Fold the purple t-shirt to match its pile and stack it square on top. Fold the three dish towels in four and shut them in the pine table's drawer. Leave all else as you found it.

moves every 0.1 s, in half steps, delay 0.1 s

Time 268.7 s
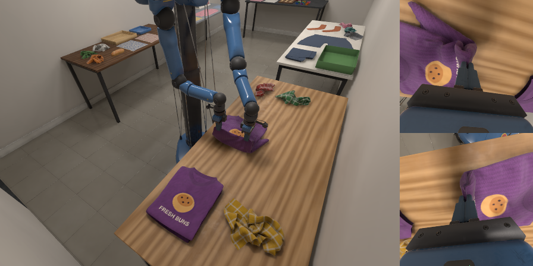C543 R524723498500600500553500585005e463662549 L565724473500600500447499415004e555637547

R500500500
hold
hold
hold
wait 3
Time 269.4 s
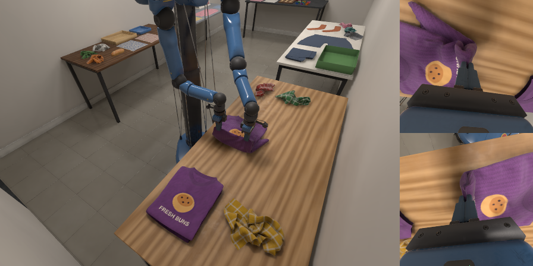C543 R524724498500600500553500585005e463662549 L565724473500600500447500415004e555637547

hold
B501498500
B505491500
B511479500
B518466500
B523457500
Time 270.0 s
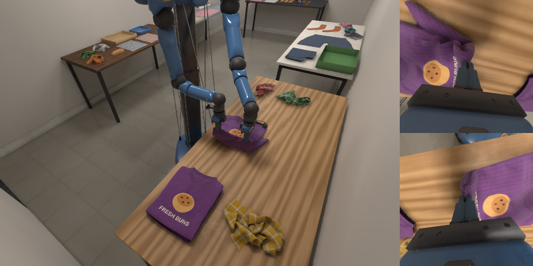C543 R521723494500600499553501585005e457662541 L562723468499600499447499415004e550637539

B527450500
B528447500
B528448501
B526453501
